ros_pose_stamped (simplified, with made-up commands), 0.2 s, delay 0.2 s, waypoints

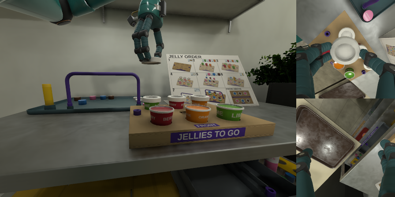R 418 -207 241, 0 0 -100, 0 100 0, 126, tips 0 -75 146, 12 74 147, -12 74 147. L 417 286 192, 0 0 -100, 99 17 1, 52, tips 0 35 145, 12 -34 146, -12 -34 147. Base. Head 43 9. Camera 164 63 121, 72 67 -16, 68 -73 0
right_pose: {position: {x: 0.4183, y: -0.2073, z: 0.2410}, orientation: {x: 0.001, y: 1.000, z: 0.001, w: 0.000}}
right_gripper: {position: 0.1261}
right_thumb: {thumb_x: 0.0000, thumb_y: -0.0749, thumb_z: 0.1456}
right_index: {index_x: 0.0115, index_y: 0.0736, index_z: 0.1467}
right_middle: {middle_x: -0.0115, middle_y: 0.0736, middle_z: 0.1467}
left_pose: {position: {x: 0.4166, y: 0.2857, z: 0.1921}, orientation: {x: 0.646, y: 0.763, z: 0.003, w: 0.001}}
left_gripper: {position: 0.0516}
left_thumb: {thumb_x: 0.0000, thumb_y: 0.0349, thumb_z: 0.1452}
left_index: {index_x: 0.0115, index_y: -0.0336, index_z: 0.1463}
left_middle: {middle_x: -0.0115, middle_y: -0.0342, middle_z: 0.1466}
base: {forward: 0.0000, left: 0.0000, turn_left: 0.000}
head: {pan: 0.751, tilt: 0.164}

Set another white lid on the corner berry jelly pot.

right_pose: {position: {x: 0.4183, y: -0.2073, z: 0.2409}, orientation: {x: 0.001, y: 1.000, z: 0.001, w: 0.000}}
left_pose: {position: {x: 0.3879, y: 0.2423, z: 0.1909}, orientation: {x: 0.646, y: 0.763, z: -0.002, w: -0.001}}
left_gripper: {position: 0.0371}
left_thumb: {thumb_x: 0.0000, thumb_y: 0.0215, thumb_z: 0.1425}
left_index: {index_x: 0.0115, index_y: -0.0235, index_z: 0.1445}
left_middle: {middle_x: -0.0115, middle_y: -0.0240, middle_z: 0.1448}
head: {pan: 0.742, tilt: 0.164}
